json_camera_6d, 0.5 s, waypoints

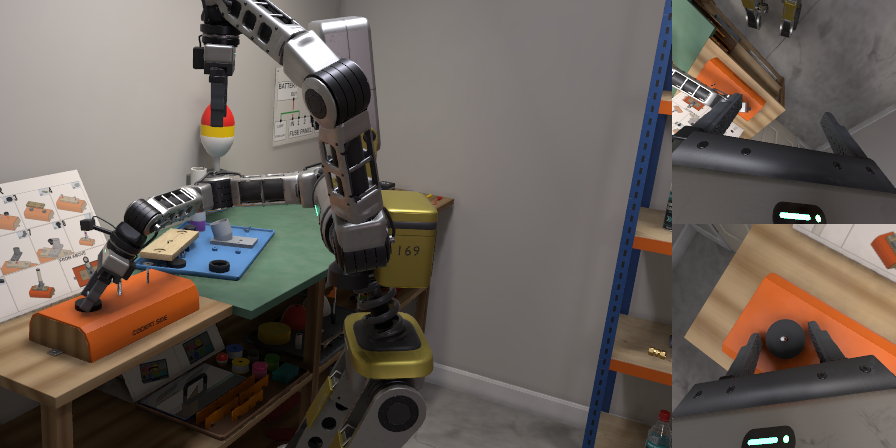R -520 155 1519, -58 81 7, -29 -29 91, 66. L -204 -191 1267, -7 96 28, 10 28 -95, 110. Base. Camera 696, 7 -96 -28
{"right": {"position": [-0.520, 0.155, 1.519], "rotation": [-0.765, -0.508, -0.397, -0.286, -0.285, 0.915], "gripper": 0.066}, "left": {"position": [-0.204, -0.191, 1.267], "rotation": [0.993, 0.039, 0.113, 0.097, 0.285, -0.954], "gripper": 0.110}, "base": [0.000, 0.000, 0.000]}

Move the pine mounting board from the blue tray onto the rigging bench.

{"right": {"position": [-0.508, 0.087, 1.536], "rotation": [-0.747, -0.421, -0.515, -0.416, -0.309, 0.855], "gripper": 0.104}, "left": {"position": [-0.204, -0.191, 1.267], "rotation": [0.993, 0.039, 0.113, 0.097, 0.285, -0.954], "gripper": 0.110}, "base": [0.000, 0.000, 0.000]}
